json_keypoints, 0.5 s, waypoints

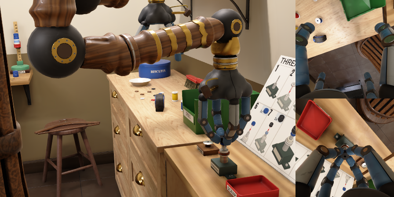R 445 -316 97, 0 0 -100, 44 90 0, 17, tips 0 -18 179, 19 1 178, -1 19 178, -18 0 178. L 586 131 259, 0 0 -100, 0 -100 0, 195, tips 0 110 179, 110 0 179, 0 -110 179, -110 0 179. Camera -255 -940 444, 57 78 -25, 80 -60 -4
{"right": {"points": [445.3, -316.2, 217.4, 436.9, -333.2, 97.5, 453.2, -299.8, 97.4], "thumb": [0.0, -17.6, 178.7], "index": [18.7, 1.1, 178.3], "middle": [-0.5, 19.2, 178.1], "ring": [-18.2, 0.2, 178.3]}, "left": {"points": [586.7, 130.8, 378.6, 586.4, 23.4, 258.4, 586.5, 238.8, 258.9], "thumb": [0.0, 109.7, 178.8], "index": [109.8, 0.0, 178.8], "middle": [0.0, -109.8, 178.8], "ring": [-109.8, 0.0, 178.8]}}

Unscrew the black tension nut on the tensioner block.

{"right": {"points": [444.7, -315.9, 218.6, 450.0, -325.7, 98.6, 438.6, -306.4, 98.6], "thumb": [0.0, -3.8, 170.7], "index": [-1.2, -1.4, 166.9], "middle": [1.4, -0.8, 167.1], "ring": [1.0, 0.0, 166.7]}, "left": {"points": [586.3, 131.2, 378.7, 586.2, 23.7, 258.5, 586.3, 239.1, 258.8]}}
